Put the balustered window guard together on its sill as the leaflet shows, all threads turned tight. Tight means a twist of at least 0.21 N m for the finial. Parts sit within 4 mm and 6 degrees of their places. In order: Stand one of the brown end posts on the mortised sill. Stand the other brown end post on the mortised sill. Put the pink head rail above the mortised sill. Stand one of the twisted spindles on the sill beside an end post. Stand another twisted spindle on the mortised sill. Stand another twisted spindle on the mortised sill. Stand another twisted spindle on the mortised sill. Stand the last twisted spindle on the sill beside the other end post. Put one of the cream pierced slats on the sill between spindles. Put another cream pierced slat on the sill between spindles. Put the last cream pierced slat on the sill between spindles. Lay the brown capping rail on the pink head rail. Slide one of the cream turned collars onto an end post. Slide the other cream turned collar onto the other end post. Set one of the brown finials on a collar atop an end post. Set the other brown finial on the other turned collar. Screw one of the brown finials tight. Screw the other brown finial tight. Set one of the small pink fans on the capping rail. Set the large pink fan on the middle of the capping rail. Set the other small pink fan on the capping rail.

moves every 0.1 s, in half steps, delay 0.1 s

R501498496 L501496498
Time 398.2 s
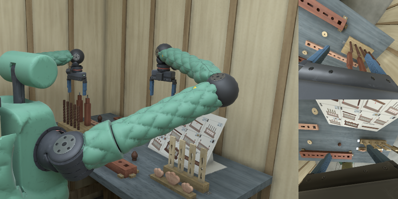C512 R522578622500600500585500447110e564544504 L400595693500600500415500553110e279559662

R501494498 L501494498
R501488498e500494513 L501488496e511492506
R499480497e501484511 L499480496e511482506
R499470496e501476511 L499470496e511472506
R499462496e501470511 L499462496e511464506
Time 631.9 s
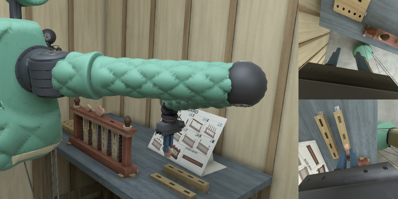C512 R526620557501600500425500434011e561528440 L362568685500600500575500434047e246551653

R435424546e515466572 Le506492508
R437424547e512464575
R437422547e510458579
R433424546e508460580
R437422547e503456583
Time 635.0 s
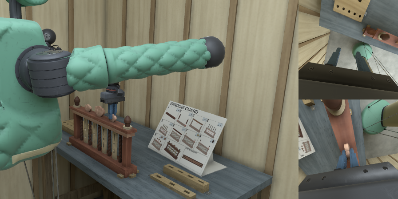C512 R463604605500600500425500434011e555514527 L362568685500600500575500434047e246550653

R501500496502498501515
hold
R499498496500500500500
R499496497
R499490497
R499480497
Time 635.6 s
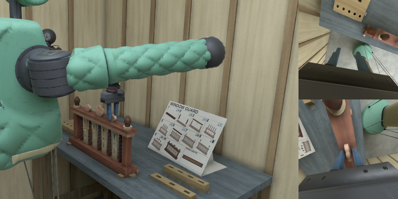C512 R463604605500600500426500433026e555514526 L362568685500600500575500434047e246550653

R501460496
R501436496e496466494
R511422485e502456473
R527420467e511454445
R542428448
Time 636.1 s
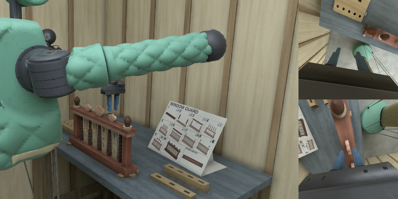C512 R464591604500600500426500433026e556507522 L362568685500600500575500434047e246550653

R552436435
R557444434
R552448441
R541460452e507486431
R525472468
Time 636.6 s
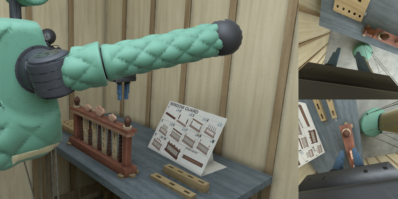C512 R477575588500600501426500433026e561500496 L363568685500600500575500434047e246550653

R512484483
R505492491
hold
hold
hold
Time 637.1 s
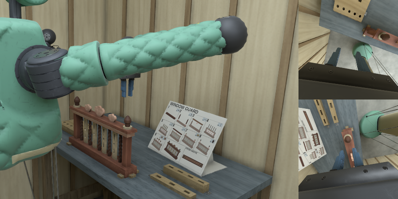C512 R481571584500600500426500433026e561498488 L362569685500600500575500434047e246550653

hold
hold
hold
hold
hold
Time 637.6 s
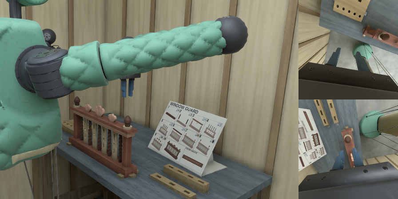C512 R481571584500600500426500433026e561498488 L362568685500600500575500434047e246550653

hold
hold
hold
hold
